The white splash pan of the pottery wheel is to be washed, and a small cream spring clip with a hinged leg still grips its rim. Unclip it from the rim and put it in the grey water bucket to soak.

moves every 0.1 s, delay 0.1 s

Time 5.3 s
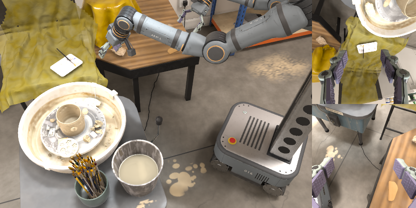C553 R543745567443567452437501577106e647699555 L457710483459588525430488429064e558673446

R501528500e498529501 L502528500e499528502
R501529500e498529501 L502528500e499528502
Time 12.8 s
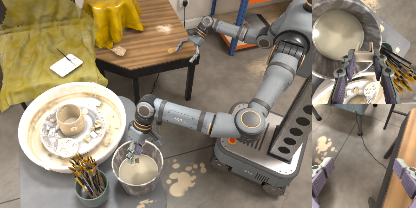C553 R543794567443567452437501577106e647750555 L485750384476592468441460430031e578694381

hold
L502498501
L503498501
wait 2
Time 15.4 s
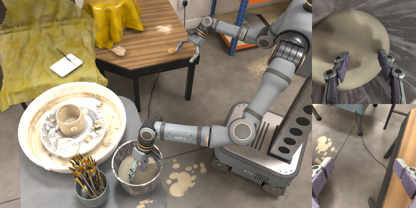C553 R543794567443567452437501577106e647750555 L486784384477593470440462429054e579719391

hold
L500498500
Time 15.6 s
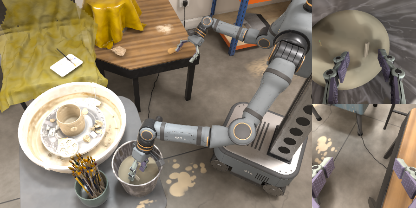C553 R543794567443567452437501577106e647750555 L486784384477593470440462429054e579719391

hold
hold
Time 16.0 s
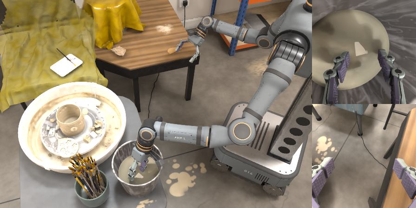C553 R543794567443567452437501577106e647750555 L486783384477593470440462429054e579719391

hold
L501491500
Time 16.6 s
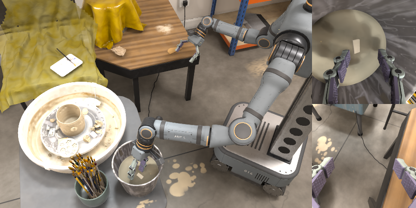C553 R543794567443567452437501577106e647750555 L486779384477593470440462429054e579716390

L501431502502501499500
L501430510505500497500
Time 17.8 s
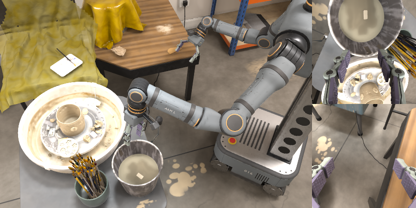C553 R543794567443567452437501577106e647750555 L484743401487598484437479425054e568709395

hold
hold
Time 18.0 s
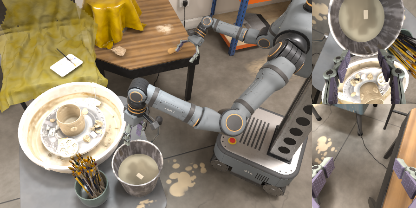C553 R543794567443567452437501577106e647750555 L484743401487598484437479425054e568710395

hold
hold
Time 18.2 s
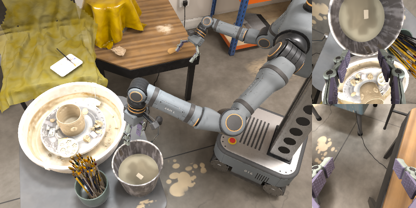C553 R543794567443567452437501577106e647750555 L484743401487598484437479425054e568710395

hold
hold
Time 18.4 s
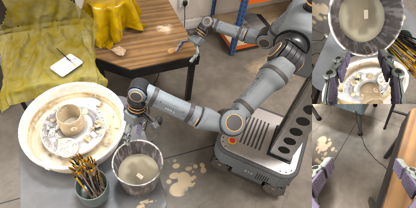C553 R543794567443567452437501577106e647750555 L484743401487598484437479425054e568710395

hold
hold
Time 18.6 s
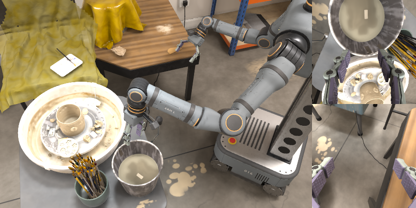C553 R543794567443567452437501577106e647750555 L484743401487598484437479425054e568710395

hold
hold
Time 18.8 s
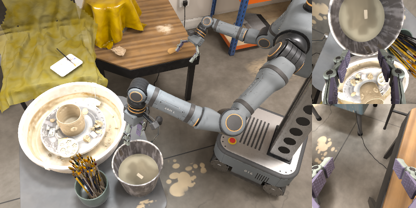C553 R543794567443567452437501577106e647750555 L484743401487598484437479425054e568710395

hold
hold
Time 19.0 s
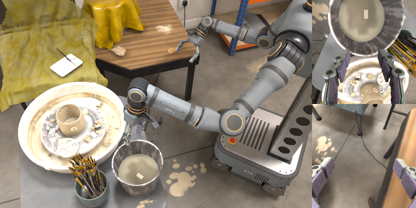C553 R543794567443567452437501577106e647750555 L484743401487598484437479425054e568710395

hold
hold
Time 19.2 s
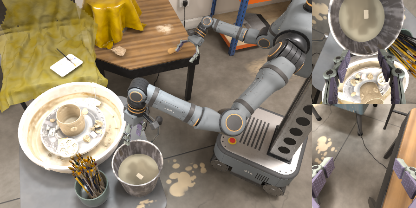C553 R543794567443567452437501577106e647750555 L484743401487598484437479425054e568710395

hold
hold
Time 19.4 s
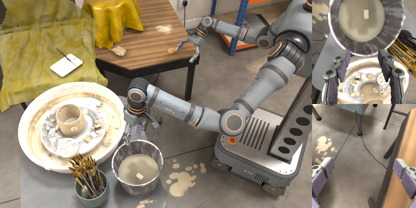C553 R543794567443567452437501577106e647750555 L484743401487598484437479425054e568710395

done
